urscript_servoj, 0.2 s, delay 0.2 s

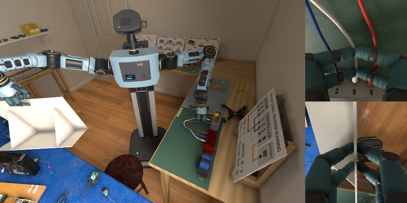R joints 150 63 -141 62 -74 115 -10, 405 -549 391, -17 0 -99, -99 0 17, 0, tips 19 -6 130, 19 6 130, -19 6 130, -19 -6 130. L joints 80 110 -122 130 50 -58 8, 253 453 16, 9 18 -98, -90 44 0, 0, tips 19 6 109, 19 -8 109, -19 -6 109, -19 7 109. Torso joints 721. Base. Camera 986 129 800, -78 -3 -62, 2 100 -8
servoj([2.6170, 1.1020, -2.4594, 1.0876, -1.2884, 2.0106, -0.1779]) # right
rq_move(255) # right
set_thumb([0.019, -0.006, 0.130]) # right
set_index([0.019, 0.006, 0.130]) # right
set_middle([-0.019, 0.006, 0.130]) # right
set_ring([-0.019, -0.006, 0.130]) # right
servoj([1.3983, 1.9234, -2.1248, 2.2623, 0.8705, -1.0059, 0.1357]) # left
rq_move(255) # left
set_thumb([0.019, 0.006, 0.109]) # left
set_index([0.019, -0.008, 0.109]) # left
set_middle([-0.019, -0.006, 0.109]) # left
set_ring([-0.019, 0.007, 0.109]) # left
set_torso([0.721])
set_base([0.000, 0.000, 0.0000])

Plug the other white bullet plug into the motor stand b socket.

servoj([2.6175, 1.1000, -2.4586, 1.0875, -1.2875, 2.0118, -0.1765]) # right
set_thumb([0.019, 0.022, 0.111]) # right
set_index([0.019, -0.035, 0.089]) # right
set_middle([-0.018, -0.035, 0.090]) # right
set_ring([-0.019, 0.034, 0.095]) # right
servoj([1.3988, 1.9188, -2.1207, 2.2498, 0.8781, -1.0009, 0.1268]) # left
set_thumb([0.019, 0.002, 0.107]) # left
set_index([0.019, -0.003, 0.106]) # left
set_middle([-0.019, 0.000, 0.105]) # left
set_ring([-0.019, 0.002, 0.106]) # left
set_base([0.000, 0.000, 0.0004])
